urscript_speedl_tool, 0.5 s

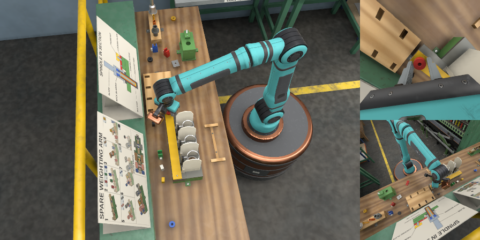R -51 1322 714, 5 99 9, 87 0 -49, 35. Camera 2227, 0 89 45, 100 0 0

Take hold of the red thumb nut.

speedl(in_tool([0.000, -0.002, 0.000, -0.11, 0.01, 1.05]), a=5)
rq_move(196)
